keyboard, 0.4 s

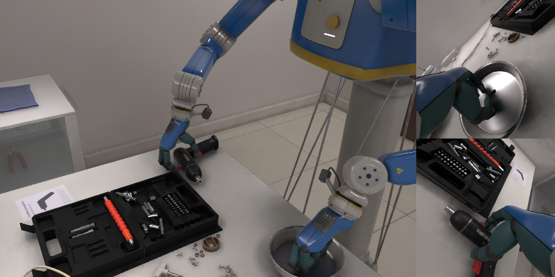R -67 593 940, 36 92 15, -85 39 -36, 59, tips 15 10 125, 21 81 125, 4 85 124. L 203 610 562, 0 100 0, 81 0 59, 7, tips 18 -31 106, 18 -62 107, 7 -44 69. Base. Camera 620, 0 48 88, 100 0 0

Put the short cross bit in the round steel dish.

R> r43 z5 thumb 0 1 0 index 1 -2 1 middle 0 -4 1 L> r45 middle -1 1 3
